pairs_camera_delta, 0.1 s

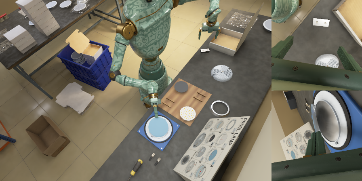R 142 174 1078, 14 98 -15, 12 14 98, 0. L 568 -420 1250, 17 54 82, 97 4 -23, 110. Base. Camera 1087, -17 -54 -83

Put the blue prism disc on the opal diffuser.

R: position x=+1 y=+1 z=+1 grip=-1 | L: position x=+0 y=+0 z=+0
